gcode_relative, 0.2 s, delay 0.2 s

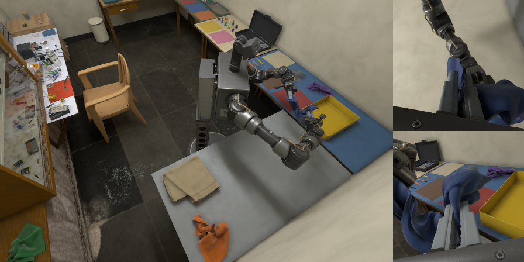R 595 -104 1059, 20 96 -20, 98 -21 0, 7. L 473 -19 1096, -11 -99 5, 46 -9 -88, 4. Base. Camera -115 -977 2038, -3 56 -83, 100 7 1

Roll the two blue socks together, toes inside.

T1 G91 G1 X-15.7 Y0.0 Z-11.4 A0.2 B-0.4 C1.5 S5.5
T2 G91 G1 X-5.5 Y1.5 Z27.0 A1.8 B6.0 C0.2 S4.1
